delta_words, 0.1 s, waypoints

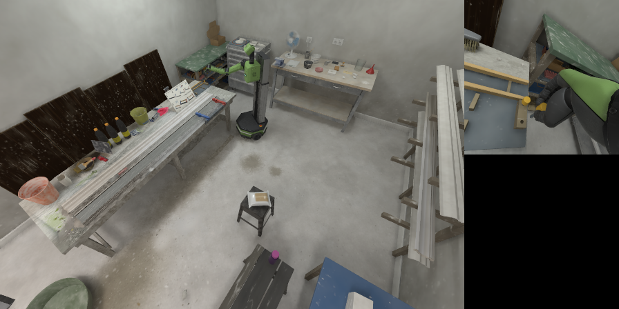R -466 1546 2918, 0 100 1, -56 0 83, 12, tips 16 36 123, 21 61 124, 4 65 125, -12 60 122. Base. Camera 2388, -3 76 64, 100 4 0

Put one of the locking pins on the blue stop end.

R left 20 up 20 near 70 tipnear 1 ccw 12 close 12t500509497i499496499m501493498r500500500 B500500500
